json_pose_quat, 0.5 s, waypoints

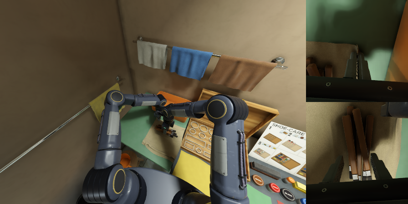R 462 27 44, 0 1 -100, 99 -17 0, 52. L 563 103 13, 0 0 -100, 96 -26 0, 2. Base. Head 15 45. Camera 52 22 737, 68 18 -71, 26 -97 0
{"right": {"position": [0.462, 0.027, 0.044], "rotation": [0.002, -0.766, -0.643, -0.002], "gripper": 0.052}, "left": {"position": [0.563, 0.103, 0.013], "rotation": [0.000, 0.795, 0.607, 0.002], "gripper": 0.002}, "base": [0.000, 0.000, 0.000], "head": [0.260, 0.787]}

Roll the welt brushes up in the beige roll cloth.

{"right": {"position": [0.464, 0.027, 0.036], "rotation": [0.000, -0.788, -0.616, -0.005], "gripper": 0.058}, "left": {"position": [0.563, 0.104, 0.010], "rotation": [-0.002, 0.795, 0.607, 0.002], "gripper": 0.003}, "head": [0.263, 0.786]}
